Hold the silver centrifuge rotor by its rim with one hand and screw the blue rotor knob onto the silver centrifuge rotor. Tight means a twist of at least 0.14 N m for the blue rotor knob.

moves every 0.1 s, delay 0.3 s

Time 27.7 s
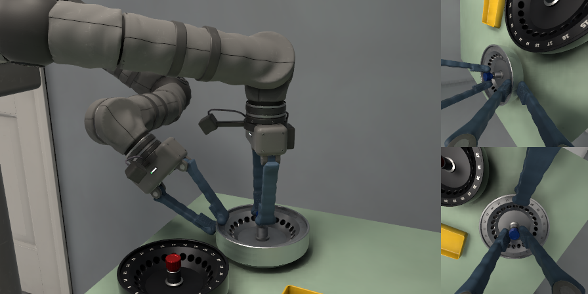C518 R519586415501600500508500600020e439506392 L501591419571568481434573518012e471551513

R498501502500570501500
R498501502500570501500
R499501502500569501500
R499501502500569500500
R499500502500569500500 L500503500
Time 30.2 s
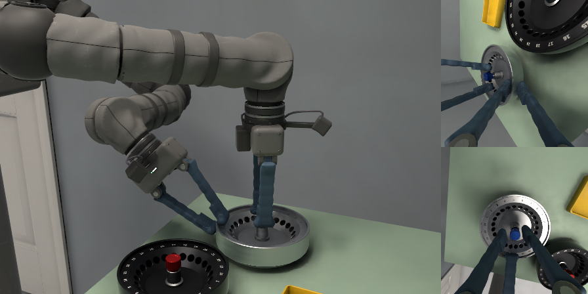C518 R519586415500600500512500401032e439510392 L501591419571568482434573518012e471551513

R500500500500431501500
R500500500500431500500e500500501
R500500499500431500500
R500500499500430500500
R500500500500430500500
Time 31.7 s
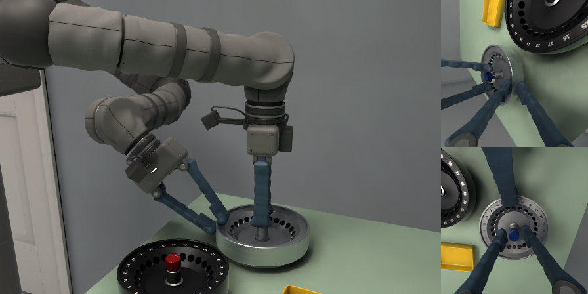C518 R519586415500600500497500600032e440506393 L501591419571568481434573518012e471551513

R500500499500431500500
R500500500500431501500
R500500500500431501500
R500500501500431501500
R500500499500431500500
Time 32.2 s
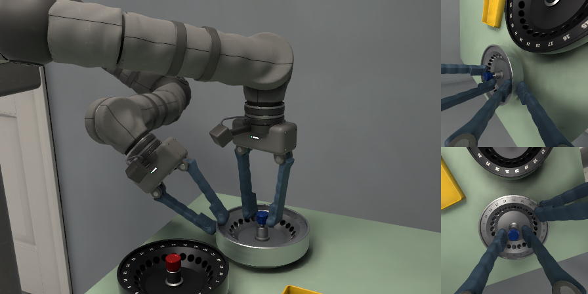C518 R519586415500600499412501547032e440505392 L501591419571568481434573518012e471551513

R500500500501430500500
R500500500500430500500
R500500500500430500500
R500500500500435500500
R500500499500454501500
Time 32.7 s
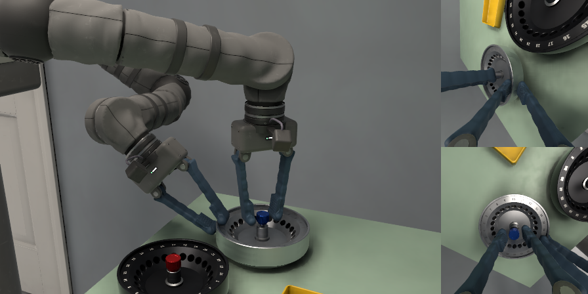C518 R519586415500600500415500448032e440504393 L501591419571568481434573518012e471551513

R500500500500476501500
hold
hold
R500501500
hold
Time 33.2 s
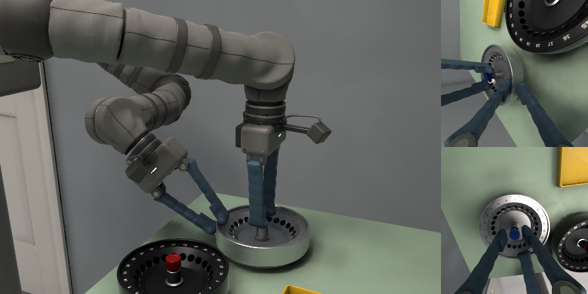C518 R519586415500600500461500408032e440504394 L501591419571568481434573518012e471551513

R500500500500500500468
R500500500
hold
hold
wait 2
R500500500500513500500
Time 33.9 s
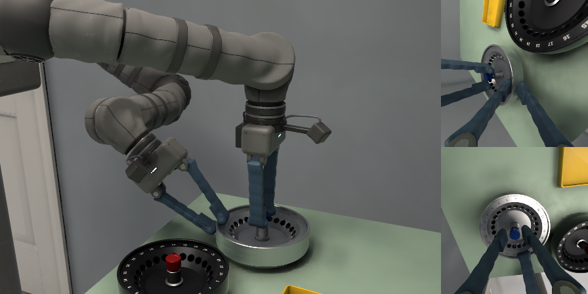C518 R519586415500600500461500408021e440504394 L501591419571568481434573518012e471551513

R500500500500535500500
R500500500500554500500
R500500500500565500500
R500500500500568500500e499504497
R500500500500569500500
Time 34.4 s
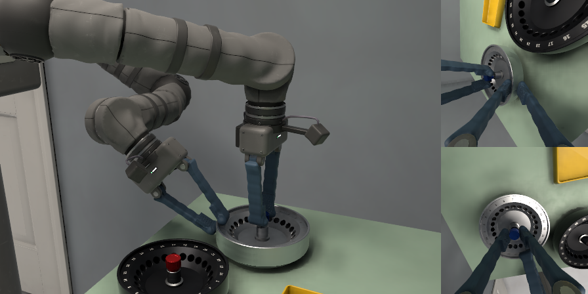C518 R519586415500600500440500420020e440504393 L501591419571568481434573518012e471551513

R500500500500569500500
R500500500500570500500
R499500500500570500500
R499500500500570500500
R499500500500570501500
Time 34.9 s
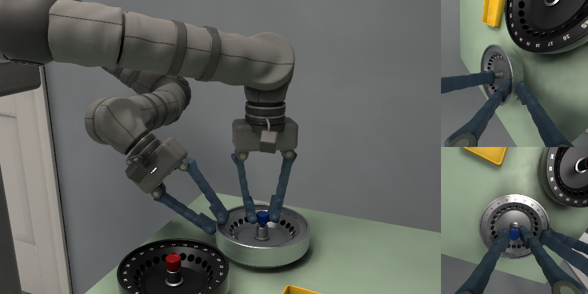C518 R519586415500600500400500508020e440505393 L501591419571568481434573518012e471551513

R499500500500569501500
R499500500500569501500
R498500500500569500500
R498500501500570500500
R498501501500570501500
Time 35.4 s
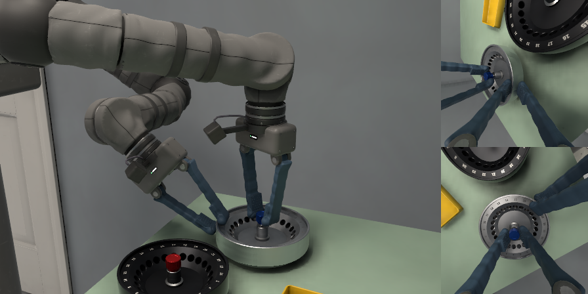C518 R519586415500600500457500590020e440506393 L501591419571568481434573518012e471551513

R499501501501570501500
R499501501500569501500
R499501501500569500500
R499500502500569500500
R499500502500570500500e499506500
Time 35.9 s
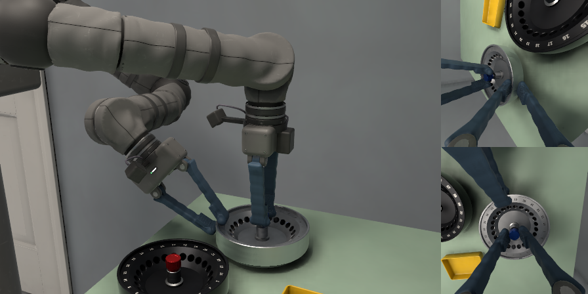C518 R519586414500600500557500582020e439507392 L501591419571568481434573517012e471551513

R499500502500570501500
R499500502501570501500
R499500502501569500500
R499500502500569500500
R500500502500569500500
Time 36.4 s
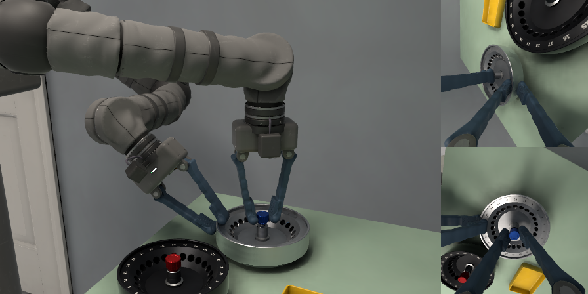C518 R519586414500600499600500492020e439509392 L501591419571568481434573517012e471551513

R500500502501569500500
R500500502501569500500
R500500501501557500500
R501500501500535500500
hold
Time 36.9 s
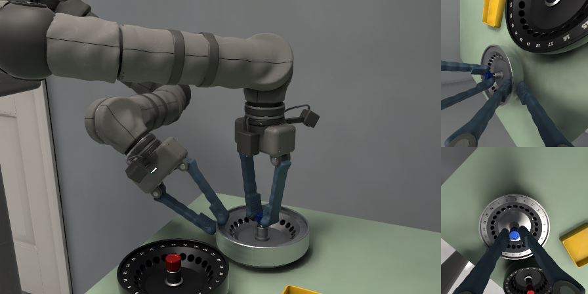C518 R519586415500600500544499410020e439510392 L501591419571568482434573517012e471551513

hold
hold
R500500501500500500500
hold
hold
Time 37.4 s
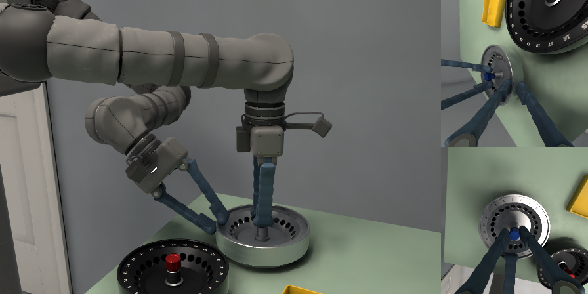C518 R519586415500600500504500400020e439510392 L501591419571568482434573517012e471551513

R500500501500499500512
hold
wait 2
R501500499500496500500
R501500499500477500500
R500500499500455500500
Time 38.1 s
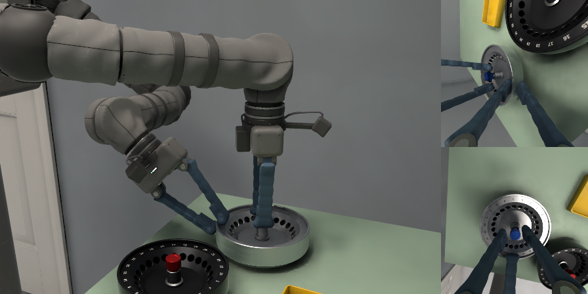C518 R519586415500600500504500400032e439510392 L501591419571568482434573518012e471551513

R500500500500439500500
R500500500500433500500
R500500500500432500500
R500500500500431500500
R500500500500431500500
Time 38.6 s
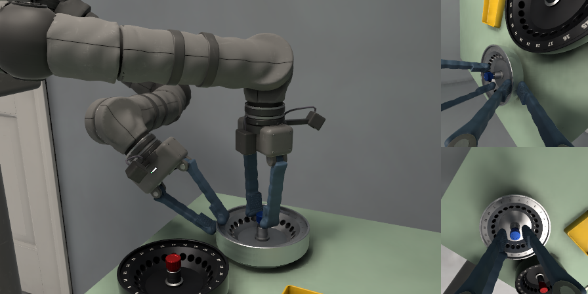C518 R519586415500600500562500422032e439509392 L501591419571568482434573518012e471551513

R501500500500431500500
R500500500500431500500
R500500500500431500500
R500500500500431500500
R500500500500431500500
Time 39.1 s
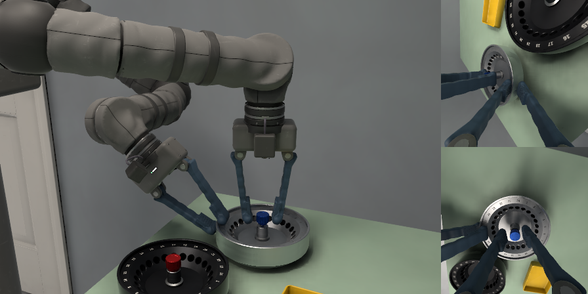C518 R519586415500600500599500514032e439508392 L501591419571568481434573518012e471551513

R500500500500431500500
R501500499500431500500
R500500500500431500500
R500500500500431500500
R500500500500431500500
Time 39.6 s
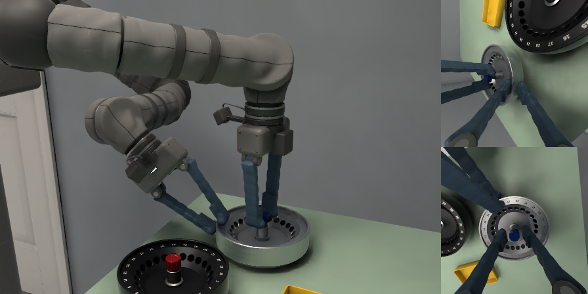C518 R519586415500600500539500592032e439506392 L501591419571568481434573518012e471551513

R501500499500431500500
R500500500500431500500
R500500500500431500500
R500500500500431500500
R500500500500431500500
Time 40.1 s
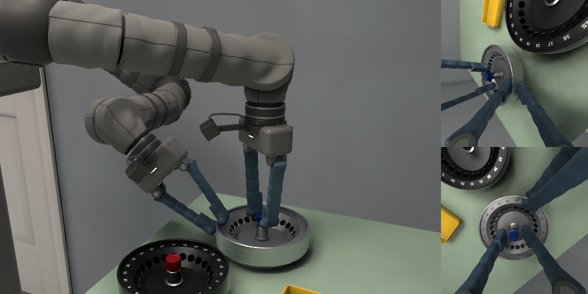C518 R519586415500600500440500580032e440505393 L501591419571568481434573518012e471551513

R500500500500431500500
R500500500500431500500
R500500499500431500500
R500501500500431500500
R500500500500431501500
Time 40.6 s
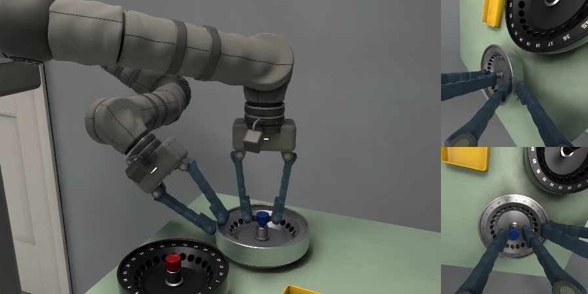C518 R519586415500600500401500489032e440504393 L501591419571568481434573518012e471551513

R500500500500435501500
R500500500500454500500
R500500500500476500500
hold
hold
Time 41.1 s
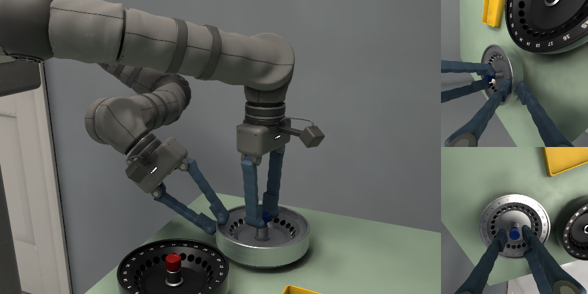C518 R519586415500600500452500412032e440504393 L501591419571568481434573518012e471551513

hold
hold
R500501500500500500468
hold
hold
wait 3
